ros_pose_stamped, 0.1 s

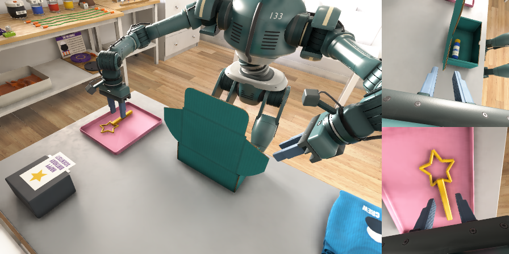R 498 -357 43, 0 1 -100, -3 -100 -1, 41. L 579 238 229, -6 -57 -82, -99 11 0, 31. Base. Camera 1028 227 600, -69 -35 -63, -49 87 6
right_pose: {position: {x: 0.4977, y: -0.3574, z: 0.0433}, orientation: {x: -1.000, y: 0.013, z: -0.002, w: 0.006}}
right_gripper: {position: 0.0406}
left_pose: {position: {x: 0.5786, y: 0.2383, z: 0.2289}, orientation: {x: 0.635, y: -0.712, z: 0.200, w: 0.222}}
left_gripper: {position: 0.0306}
base: {forward: 0.0000, left: 0.0000, turn_left: 0.000}

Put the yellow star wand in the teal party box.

right_pose: {position: {x: 0.4977, y: -0.3573, z: 0.0243}, orientation: {x: -1.000, y: 0.013, z: -0.002, w: 0.005}}
right_gripper: {position: 0.0366}
left_pose: {position: {x: 0.5786, y: 0.2384, z: 0.2287}, orientation: {x: 0.635, y: -0.712, z: 0.201, w: 0.222}}
